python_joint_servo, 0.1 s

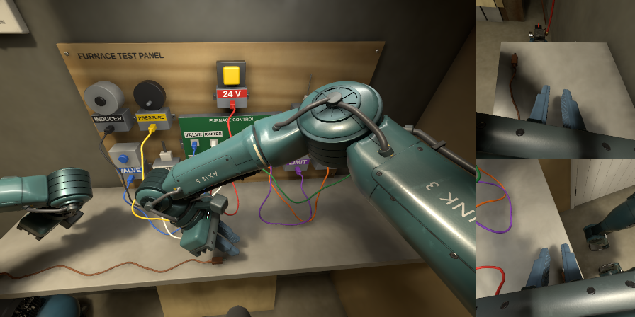R joints 104 -17 -119 80 -68 100 0, 357 12 71, -4 -63 -78, -100 5 1, 20. L joints 109 67 -129 118 -128 99 -49, 405 458 81, 13 70 -70, 98 -21 -2, 20. Torso joints 384. Base. Head 0 35. Camera 117 0 479, 81 0 -58, 0 -100 0
right.servo_j([1.822, -0.290, -2.077, 1.402, -1.181, 1.742, 0.007])
right.gripper.move(0.020)
left.servo_j([1.900, 1.176, -2.247, 2.067, -2.239, 1.722, -0.850])
left.gripper.move(0.020)
torso.move(0.384)
base.move(0.000, 0.000, 0.000)
head.move(0.000, 0.618)

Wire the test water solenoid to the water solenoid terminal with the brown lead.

right.servo_j([1.799, -0.298, -2.091, 1.384, -1.188, 1.729, 0.012])
left.servo_j([1.846, 1.163, -2.252, 2.050, -2.272, 1.687, -0.812])
torso.move(0.383)
